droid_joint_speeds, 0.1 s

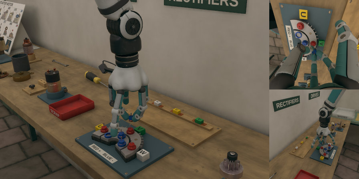R joints 2 36 118 0 25 41, 513 -19 905, 0 0 -100, 72 -69 1, 11, tips 0 -13 146, 90 -29 145, 8 11 146, -8 11 146, -91 -30 144. Torso joints 778. Camera 98 -645 1309, 52 76 -40, 81 -59 -5

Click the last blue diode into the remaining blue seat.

[-0.21, -0.16, 0.45, -0.09, -0.24, 0.40, 1.00, 0.000, 0.000, 0.000, 0.000, 0.000, 0.000, 0.000, 0.000, 0.000, 0.000, 0.000, 0.000, 0.000, 0.000, 0.000, 0.000]
